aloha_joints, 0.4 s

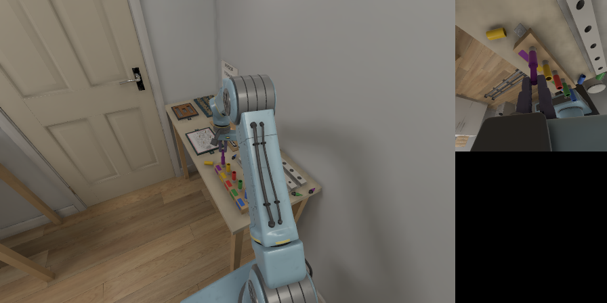R joints 14 39 1 88 -17 73 -5, 589 -114 119, -13 9 -99, -50 -87 -1, 10. Torso joints 492. Camera 15 147 664, 67 -34 -66, -45 -89 0
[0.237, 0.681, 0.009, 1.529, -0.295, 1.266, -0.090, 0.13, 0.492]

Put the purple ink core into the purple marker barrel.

[0.237, 0.718, 0.010, 1.558, -0.267, 1.184, -0.067, 0.10, 0.492]
